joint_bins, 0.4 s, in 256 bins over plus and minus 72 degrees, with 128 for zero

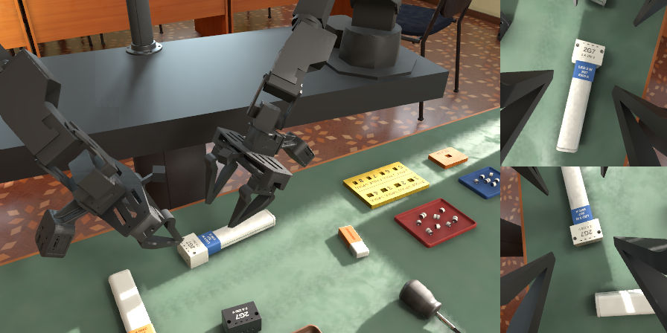R joints 37 39 90 42 45 85, 413 -84 74, -10 51 -85, 98 22 1, 66. L joints 49 41 88 -149 -27 -53, 399 10 69, 12 -50 -86, -97 -22 -1, 66. Camera 921 -140 514, -78 29 -56, 35 94 -1

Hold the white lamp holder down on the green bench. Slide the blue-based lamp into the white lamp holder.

124 115 132 124 137 131 254 125 113 137 125 122 130 254
